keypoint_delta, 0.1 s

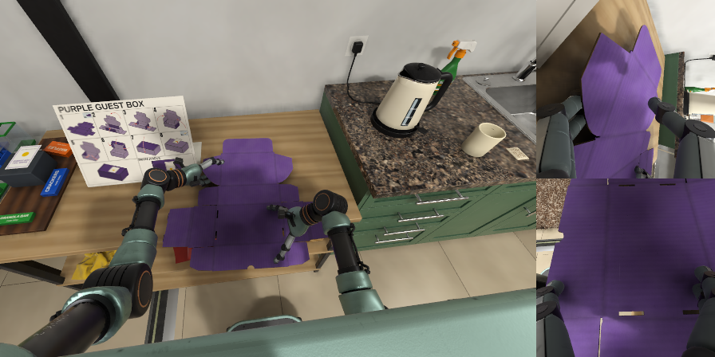R 17 720 296, -65 76 -3, -9 -3 100, 126, tips 0 -87 137, 12 90 136, -12 91 135. L -194 673 529, 59 51 63, 52 -83 18, 60, tips 0 39 145, 12 -39 147, -12 -39 147. Base. Head -7 54. Camera 1532, 0 81 59, 100 0 0

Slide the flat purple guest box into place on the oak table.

R501511499501498496501504496t500496497i500500500m500498501 L499491496508505486503494503t500500500i500501500m500501500 B500500500
